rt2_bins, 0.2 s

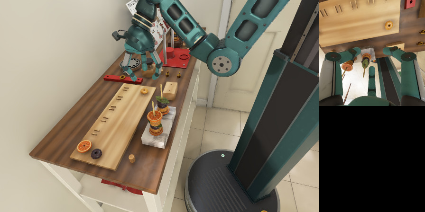R 370 -229 1017, 0 1 -100, -98 -22 0, 63, tips 0 -40 152, 34 20 152, -34 20 153. Base. Camera 478 296 1356, -20 -70 -69, -94 34 -7

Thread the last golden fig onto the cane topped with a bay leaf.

0 125 102 104 128 128 128 147 128 128 128 128 128 128 128 128 128 128 128 128
